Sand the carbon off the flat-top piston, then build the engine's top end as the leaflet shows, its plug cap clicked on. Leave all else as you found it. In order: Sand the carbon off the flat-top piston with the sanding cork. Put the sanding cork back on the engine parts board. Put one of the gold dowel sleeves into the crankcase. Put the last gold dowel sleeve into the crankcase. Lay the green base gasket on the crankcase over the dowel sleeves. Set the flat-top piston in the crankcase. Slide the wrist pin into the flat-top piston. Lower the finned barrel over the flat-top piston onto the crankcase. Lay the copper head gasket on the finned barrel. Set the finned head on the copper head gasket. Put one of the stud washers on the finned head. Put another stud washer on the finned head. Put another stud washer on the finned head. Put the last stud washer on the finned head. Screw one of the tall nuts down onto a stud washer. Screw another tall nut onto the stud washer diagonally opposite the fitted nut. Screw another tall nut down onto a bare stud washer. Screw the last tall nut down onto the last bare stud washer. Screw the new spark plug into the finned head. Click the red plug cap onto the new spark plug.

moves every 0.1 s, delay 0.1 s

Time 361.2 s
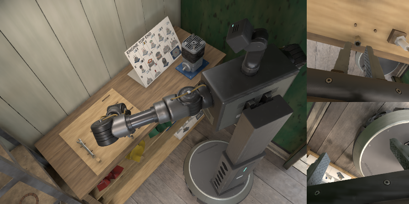C557 R651948470500600500514500401110e666820490 L437852422500600500565500576025e430741376

hold
L501506499500501500500
L501513498500502500500
L501518499500502500500
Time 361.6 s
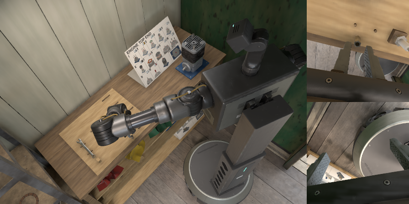C557 R651948470500600500514500401110e666820490 L438854422500600500566500575025e429741378

L500518500e499507509
L501515500500501500500e499508508
L501510499
L500505500
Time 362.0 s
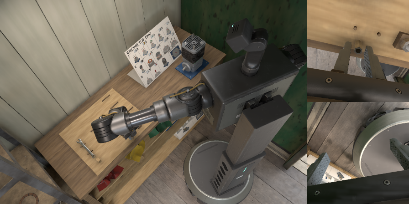C557 R651948470500600500514500401110e667820490 L438861421500600500568500574025e429744381

hold
L500500500
hold
hold
L500500500500500500484
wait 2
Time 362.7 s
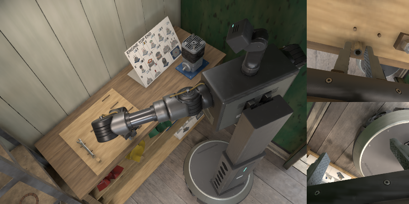C557 R651948470500600500514500401110e667820490 L438861421500600501567500574018e429744381

hold
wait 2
L501494501500499500500
L501483501500496500500
L504471508500490500500
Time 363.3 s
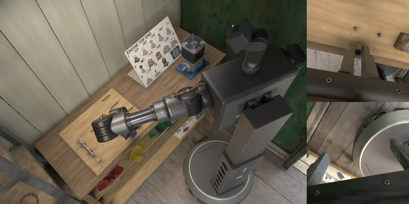C557 R651948470500600500514500401110e667820490 L438860422500600501567500575012e429743380

L511462518500483500500
L517459532499477500500
L522462543499472500500
L526467550499469499500
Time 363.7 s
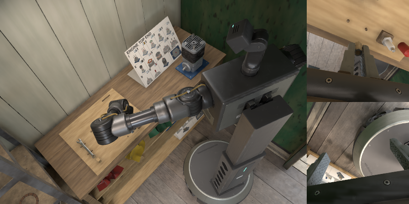C557 R651948470500600500514500401110e667820490 L442844431500600501545500589012e428741384

L528471552500468499500
L528471552500467500500
L528471552500466500500e500490563
L528472552500467500500e504481565
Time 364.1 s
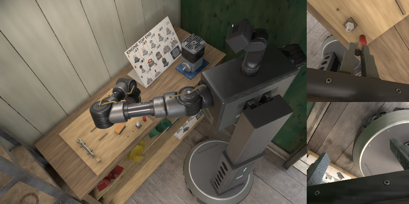C557 R651948470500600500514500401110e667820490 L452832452500600501501499600012e425739406

Re500500500 L528473553500467499500e510473566
L527481550500470499500e514475561
L523493544500475500500e514486551
L517504533500482500500
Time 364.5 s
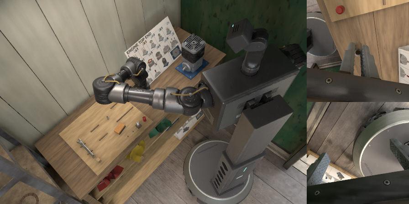C557 R651949470500600500514500401110e667820490 L461823471500600500463500593012e428731426

L509514517500488500500
L503515505501493499500
L500508500
L499502499500499500500
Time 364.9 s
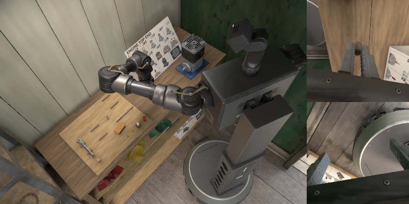C557 R651948470500600500514500401110e667820490 L466827480500600500446500584012e431733437

hold
hold
B500500499
L500500500 B500500490
